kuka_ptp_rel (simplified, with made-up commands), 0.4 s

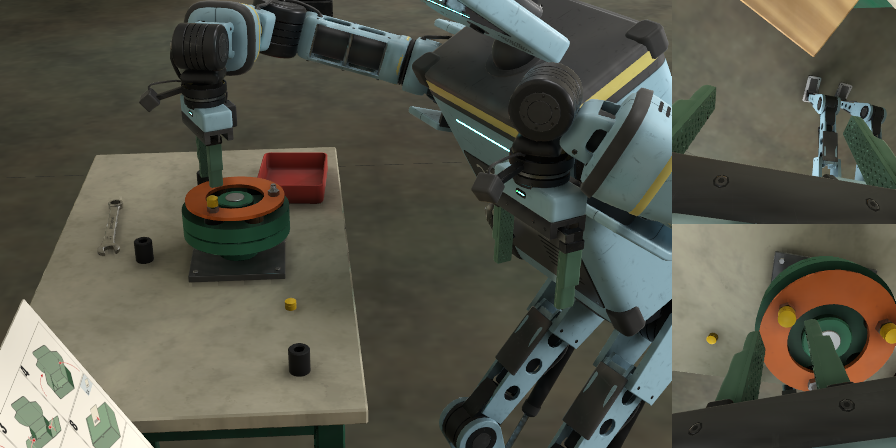R joints 137 36 -93 88 104 -98 52, 551 -203 185, 0 0 -100, 0 -100 0, 36. L joints 154 78 -90 118 -66 115 -134, 362 393 250, 0 0 -100, 0 -100 0, 110. Torso joints 377. Base. Camera 993 1224 817, -38 -82 -44, -90 43 -2

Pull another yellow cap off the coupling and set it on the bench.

R: PTP_REL {A1 -0.87, A2 0.47, A3 -0.14, A4 0.47, A5 -0.71, A6 0.67, A7 -0.12}
L: PTP_REL {A1 -0.01, A2 -0.06, A3 -0.01, A4 -0.02, A5 0.00, A6 -0.02, A7 0.03}
